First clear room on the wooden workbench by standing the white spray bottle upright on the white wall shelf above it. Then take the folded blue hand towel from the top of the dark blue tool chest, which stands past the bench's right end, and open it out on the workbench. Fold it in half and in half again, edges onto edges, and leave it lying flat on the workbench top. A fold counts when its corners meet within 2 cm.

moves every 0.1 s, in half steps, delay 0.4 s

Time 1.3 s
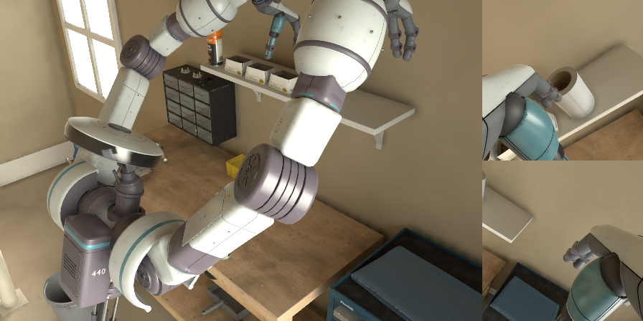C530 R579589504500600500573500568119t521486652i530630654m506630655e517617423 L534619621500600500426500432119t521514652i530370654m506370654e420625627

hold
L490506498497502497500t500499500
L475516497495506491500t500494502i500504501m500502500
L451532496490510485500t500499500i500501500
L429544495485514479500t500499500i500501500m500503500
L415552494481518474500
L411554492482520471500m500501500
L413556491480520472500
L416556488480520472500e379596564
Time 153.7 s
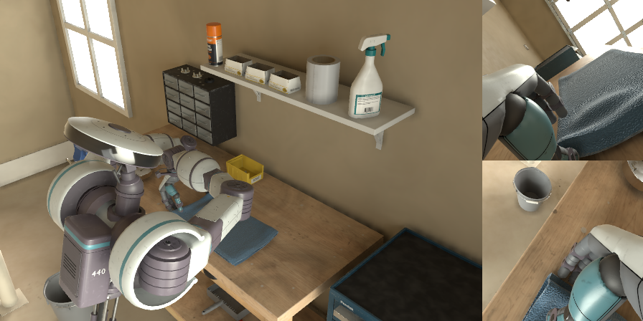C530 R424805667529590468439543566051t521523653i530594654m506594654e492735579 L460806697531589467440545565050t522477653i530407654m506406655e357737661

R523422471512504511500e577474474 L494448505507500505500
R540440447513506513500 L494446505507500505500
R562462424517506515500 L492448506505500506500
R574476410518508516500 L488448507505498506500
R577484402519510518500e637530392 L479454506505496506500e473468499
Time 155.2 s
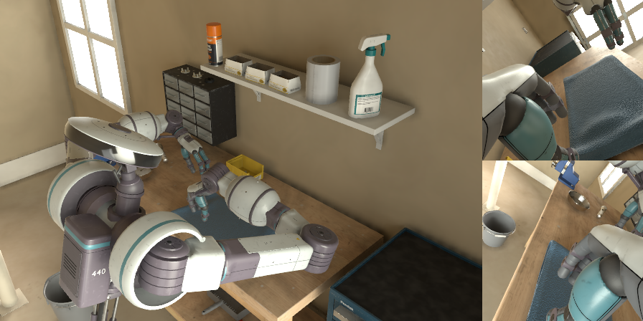C530 R457780623498600505445495584051t521523653i530594654m506594654e553741525 L444779703521596480429530564050t522477653i530407654m506406655e339721659

R560534393530522512500 L455472508505492506500
R556534398529520510500 L457474504505492506500
R553532406528518509500e469510306 L458476503505492506500
R544530418523516507500e465496333 L463482502502492506500
R537526431521514506500 L468486502501492504500
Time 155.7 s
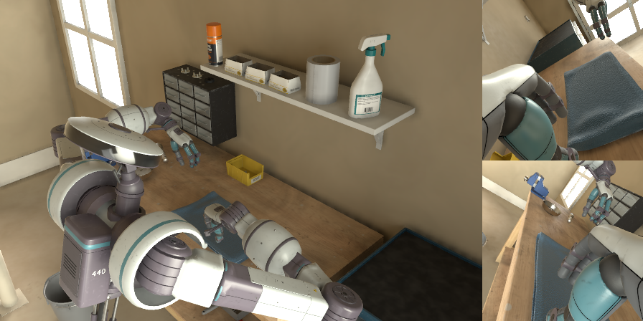C530 R472785597491595531461468586051t521523653i530594654m506594654e561755477 L433771705518597486423522560050t522477653i530407654m506406655e329715656

R533522442518512506500 L471486503501494504500
R531522446515510506500 L473490501503494503500
R528518452514510504500 L477490500503494503500
R523516461511508504500 L482490499503496503500
R519516466510508502500 L487492500500498503500
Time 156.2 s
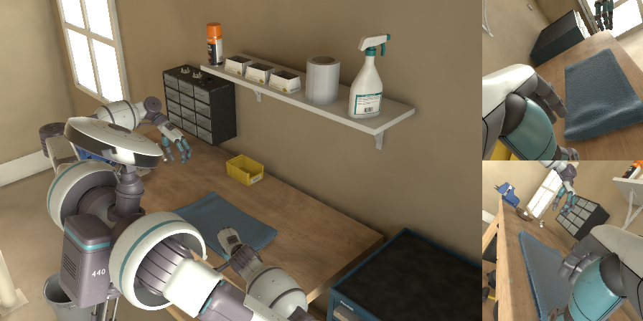C530 R484791576491584553476446581051t521523653i530593654m506594654e550758425 L423766706514599490418517555050t522477653i530407654m506406655e319711651

R519514469510508502500 L487492503501496502500
R518514468510506502500 L486494501501496502500
R518512468510506502500 L482492499503496503500
R518512468510508502500 L483492498
R516512469511508504500 L487492500501496502500
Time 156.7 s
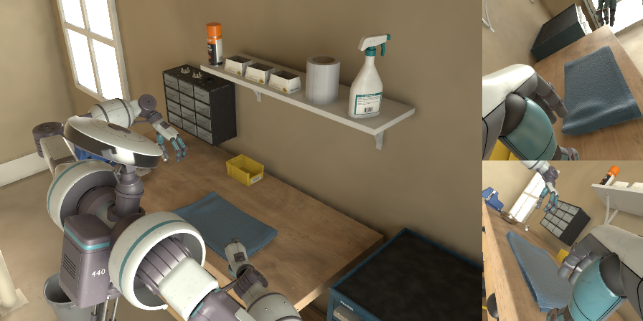C530 R490794566492578562484438577051t521523653i530593654m506594654e539758406 L418763706512599492416514552050t522477653i530407654m506406655e315710649

R517512471510506502500 L487494500501496502500
R517512471510506502500 L486494501500496503500
R517512471508508504500 L486494501500496503500
R516512469508508504500 L487494500503496503500
R517510471510508502500 L484492500
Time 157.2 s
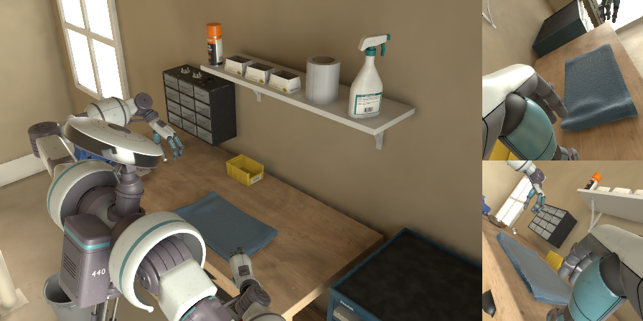C530 R494797558493572569489431571051t521523653i530593654m506594654e525761392 L414762706510599494414512549050t522477653i530407654m506406655e312708646

R518512468510508502500 L484492500501496502500
R517512471510506502500 L484492500500496503500
R511506481506504501500
hold
hold
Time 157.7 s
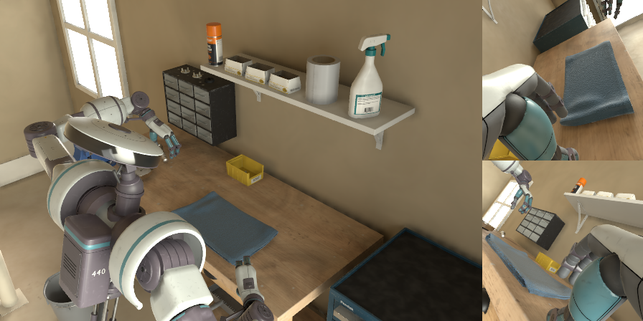C530 R499799551495566575496425566051t521523653i530593654m506593654e506766381 L410760707509600496412510547050t522477653i530407654m506406655e309707645

hold
R499498511496506501500t500501500
R496494524491510502500
R491490540484518503500t500506499i500497500m500499500
R491488549480522504500t500502500i500499500e554522551
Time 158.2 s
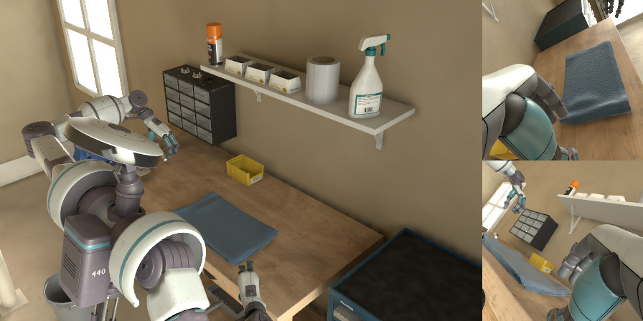C530 R500800548496564576497423564051t521523653i530593654m506593654e501767379 L409759707508600496411509546050t522477653i530407654m506406655e309707644

R493490542483520504500t500502500i500499500
R498494523t500506500i500496500m500498500
R499498506496504501500t500499500i500499500
R500500497m500499500
R500500497500500500500
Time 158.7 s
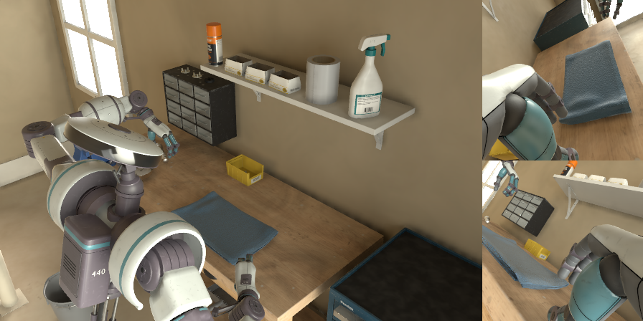C530 R499798557505573568509432573046t522526653i530592654m506593654e509772388 L409759707507600496411509546050t522477653i530407654m506406655e309707644

hold
hold
R509498524496500498500t500498500i500502500m500502500
R515498544492500499500
R517496563486500499500e570520580
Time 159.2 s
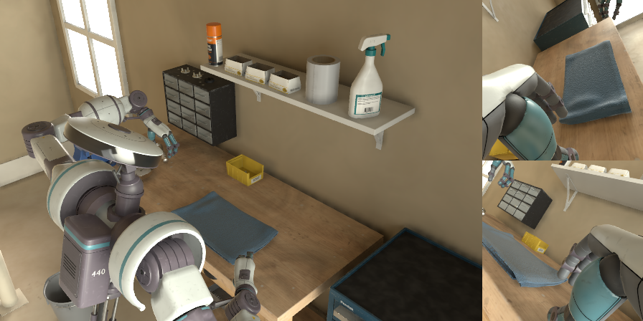C530 R499798558506575566510433574046t521525653i530591654m506591654e510773389 L409759706508600496411509546050t522477653i530407654m506406655e309707644

R513498564482502499500e557534590 L503502503
R506494567477504500500e540552604
R494492572470506504500e522578626
R486488578465508505500e512588655
R482494576464512506500e495590666
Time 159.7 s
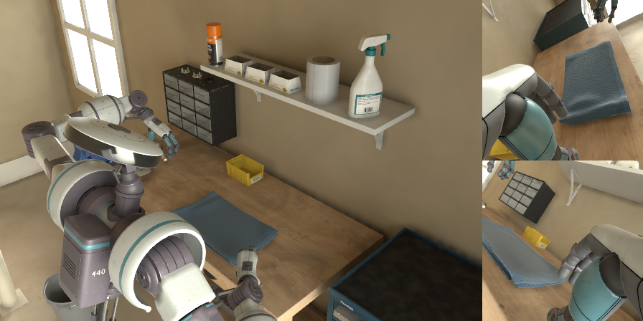C530 R502798568507580560510440579049t521523653i530593654m506593654e522777403 L410759707507600496411509546050t522477653i530407654m506406655e309707644

R486496568469518507500e487576659
R488500548475526507500
R490504532482534507500
R490504523487538506500
R490506523487538506500
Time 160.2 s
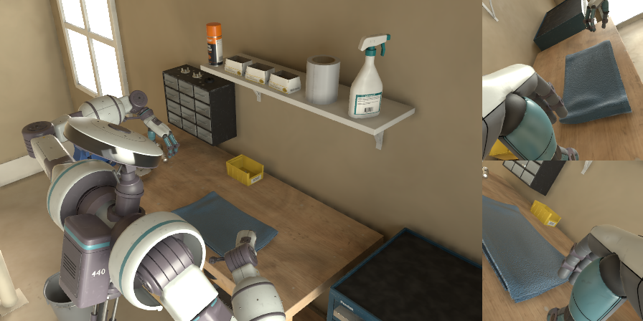C530 R500797585507593535521464591049t521523653i530593654m506593654e524797439 L409759707507600496411509546050t522477653i530407654m506406655e309707644

R492506525487538506500
R493508526487538506500
R493510523487538506500 L500502500
R493512523487538506500e457518584
R494518521487534506500e463512571
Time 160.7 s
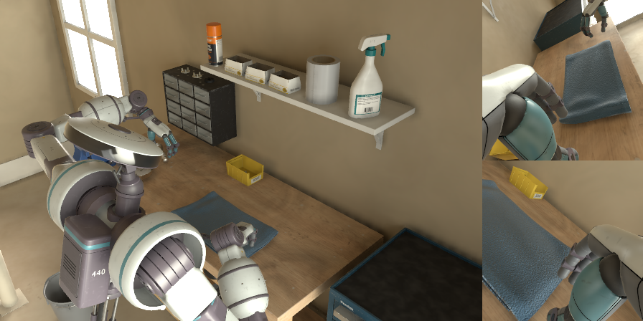C530 R498799592509598520549478584049t521523653i530593654m506593654e513810465 L409759707508600496411509546050t522477653i530407654m506406655e309707644

R495530519490528503500e465510552
R496544514494518502500e471512515
R498548507e482510491
R498536501500502500500e492506481
R500522500
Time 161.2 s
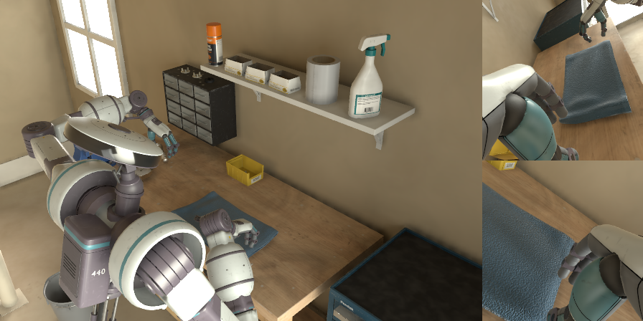C530 R496802597507599508571490569049t521523653i530593654m506593654e504814481 L409759707508600496411509546050t522477653i530407654m506406655e309707644

R500510500
Rt500499500
hold
hold
R502504499
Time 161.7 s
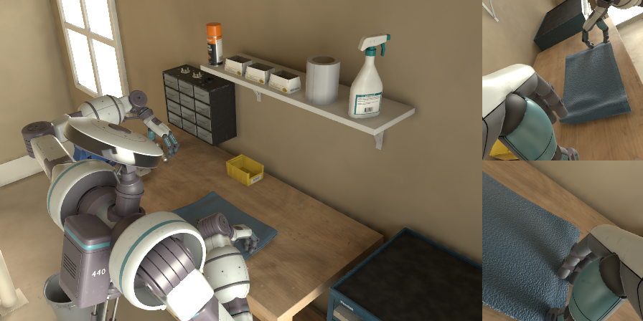C530 R495810598506600506575491565049t522524653i530593654m506593654e499816482 L409759706508600496411509546050t522477653i530407654m506406655e309707644

R503496497
R505488496t500498501
R508490494
R508500491
R507510492t499499500
R503516495t499500500
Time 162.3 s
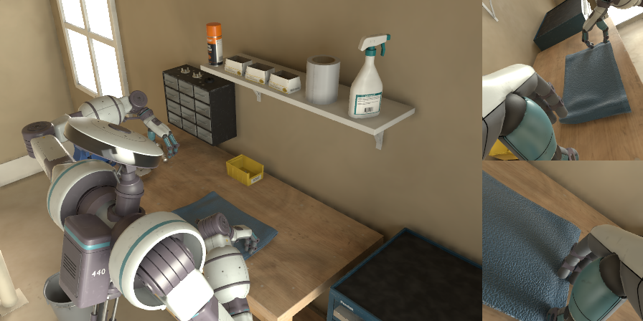C530 R495810598506600506575492565049t522524653i530593654m506593654e500816482 L409759706508600496411509546050t522477653i530407654m506406655e309707644

R502512499
hold
R501504502
Rt499500499
hold
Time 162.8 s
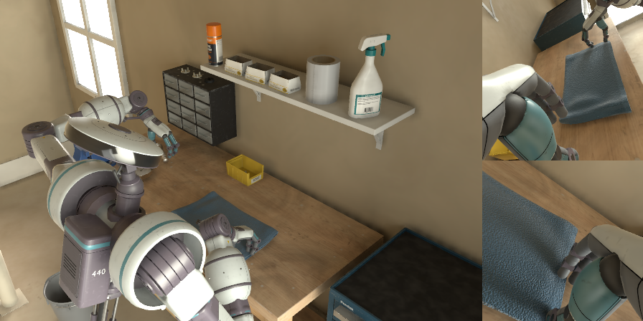C530 R497811596506600506575491565050t522522654i530593654m506593654e500816479 L409759706508600496411509546050t522477653i530407654m506406655e309707644

Rt500504499i500497500m500497500
R504504502t500505500i500496500m500496500
R505504503i500496500m500496500
R507504505i500496500m500496500
R507504505t500503500i500496500m500496500
R507504505t500504500i500496500m500496500
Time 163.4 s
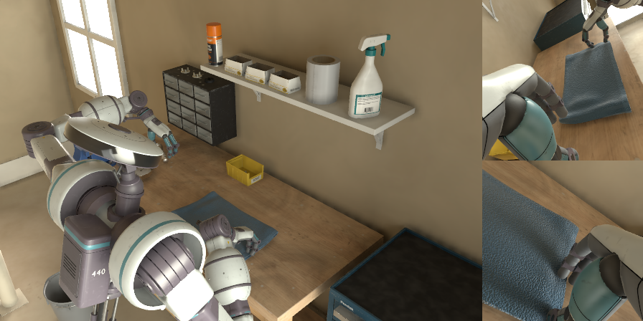C530 R497811597506600506575492565047t522524653i530591654m506591654e500816480 L409759706508600496411509546050t522477653i530407654m506406655e309707644

R507504505i500495500m500496500
R507504505t500504500m500496500
R507504505t500504500i500495500m500496500
R507504505t499504500i500495500m500496500
R507504505t499505500i500495500m500496500
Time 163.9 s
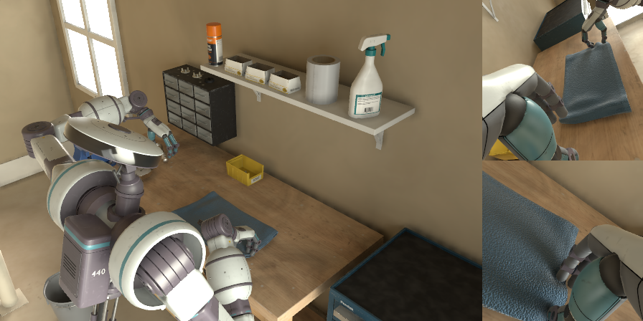C530 R498811598506600506575491565037t522527653i530585654m506585654e500816480 L409759706508600496411509546050t522477653i530407654m506406655e309707644

R507504505t499505500i500495500m500496500
R505504503t500505500i500495500m500496500
R505504503t500506500i500495500m500496500
R507506505t500506500i500495500m500496500
R507506505t500506500i500494500m500496500
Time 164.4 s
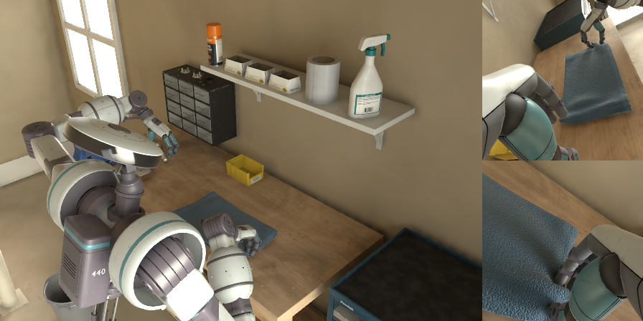C530 R499811599506600506575491565026t522532653i530578655m506578654e501815481 L409759706508600496411509546050t522477653i530407654m506406655e309707644

R507504505t499507499i500494499m500496500
R507504505t499502499i500493499m500495500
R508506507i500493499m500495500
R508506507i500499500m500495500
Rm500495500
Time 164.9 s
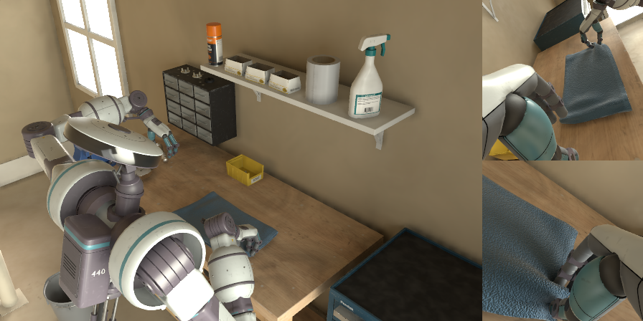C530 R500811600506600506575491565016t522536654i530573655m506573654e501815481 L409759706508600496411509546050t522477653i530407654m506406655e309707644

R505504503m500495500
Rm500495500e507496499
Rt501509499i500496499m500499499
Rt502522494i499487495m500495496
Rt503533489i499480492m500492495
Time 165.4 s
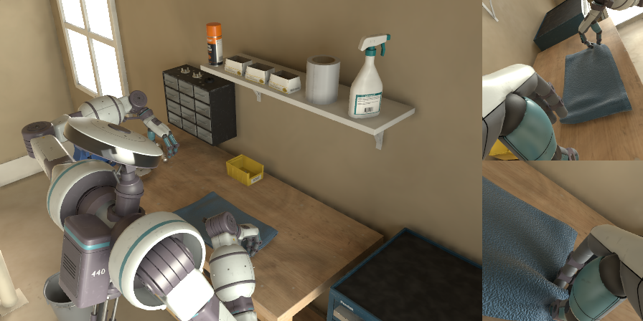C530 R502811601506600506575492565013t521534654i530570655m506565655e501815482 L409759706508600496411509546050t522477653i530407654m506406655e309707644

Rt504535486i499477490m501490495
hold
Rt504534487
Rm500491496
Rt505534487i503478491 L506502495
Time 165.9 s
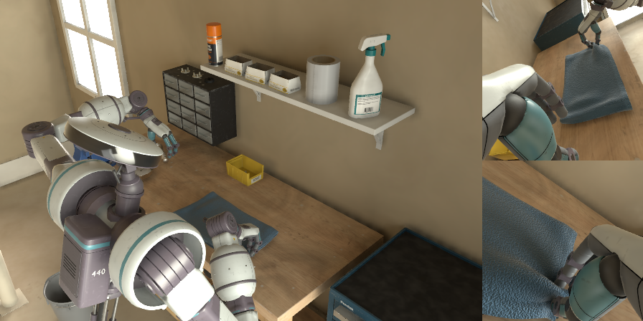C530 R502811601506600506575491565004t521539653i529567654m506561653e502814482 L409759707508600496411509546050t522477653i530407654m506406655e309707644

R500500500t505535487i503477491 L516508485500504500500
R501496502m501490495 L532516469500508497500
R500492503t503536486i498476489 L549524453499512496500
R500488503m501490495 L561530438497514497500
R500484503t503537485i498476489 L568536432497514497500
R500482503 L570536428496514495500
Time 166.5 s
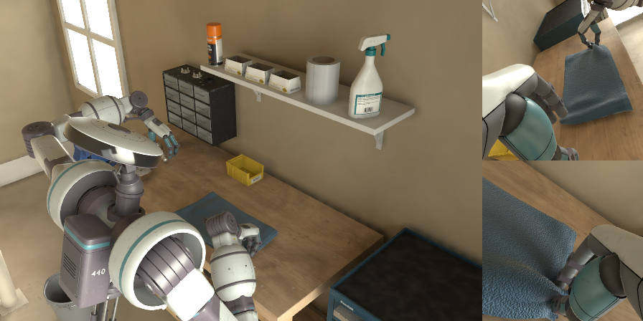C530 R502811601506600506575491565003t522540653i530566655m506560653e502814482 L410760705508600496412509546050t522477653i530407654m506406655e309707644

R500482503 L570536428496516495500
R499482506i500475489 L570536428496516495500
R499480508 L570538431496514495500e532512520
R498478510t504538485 L571540429496514495500e536512522
R499478508 L570538431496514495500
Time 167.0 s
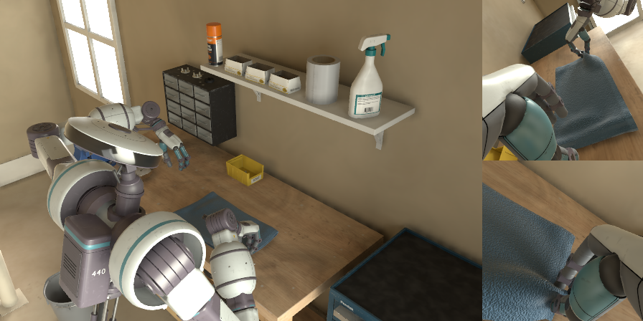C530 R502807602507600506575491565003t521539653i529566655m506559653e503814485 L427768688510599493419513557050t522477653i530407654m506406655e313710647

R499480508 L569542429495514494500
R499480508 L567538433495514494500
R496482508 L559534442496512495500
R498488507 L544524456497510497500
R498492504 L526514471
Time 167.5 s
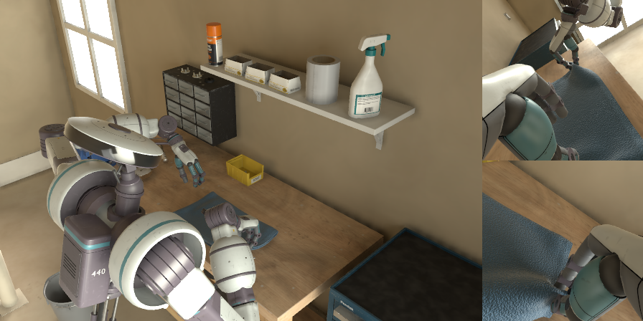C530 R502802603507600506575491565003t521539654i528565655m506559653e503813491 L444778670512599488427517567050t522477653i530407654m506406655e322715653

L511506488
hold
hold
hold
R501498502496500498500
